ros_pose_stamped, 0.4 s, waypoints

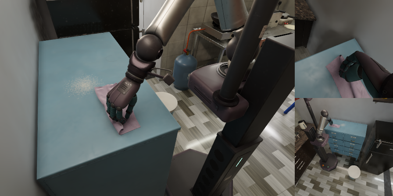R 19 506 1138, 9 2 -100, -41 91 -2, 7, tips 15 36 125, 21 59 125, 4 57 125, -12 57 122, -28 57 110. Camera -372 610 1575, 68 -32 -66, -41 -91 2
pose: {position: {x: 0.0186, y: 0.5065, z: 1.1383}, orientation: {x: -0.207, y: 0.977, z: 0.002, w: 0.047}}
gripper: {position: 0.0068}
thumb: {thumb_x: 0.0149, thumb_y: 0.0359, thumb_z: 0.1246}
index: {index_x: 0.0211, index_y: 0.0587, index_z: 0.1252}
middle: {middle_x: 0.0039, middle_y: 0.0567, middle_z: 0.1254}
ring: {ring_x: -0.0123, ring_y: 0.0574, ring_z: 0.1218}
little: {little_x: -0.0278, little_y: 0.0572, little_z: 0.1095}

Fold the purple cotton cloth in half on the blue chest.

pose: {position: {x: 0.0183, y: 0.5083, z: 1.1384}, orientation: {x: -0.207, y: 0.977, z: 0.002, w: 0.047}}
gripper: {position: 0.0000}
thumb: {thumb_x: 0.0150, thumb_y: 0.0449, thumb_z: 0.1246}
index: {index_x: 0.0211, index_y: 0.0512, index_z: 0.1252}
middle: {middle_x: 0.0039, middle_y: 0.0485, middle_z: 0.1255}
ring: {ring_x: -0.0123, ring_y: 0.0482, ring_z: 0.1219}
little: {little_x: -0.0279, little_y: 0.0493, little_z: 0.1096}
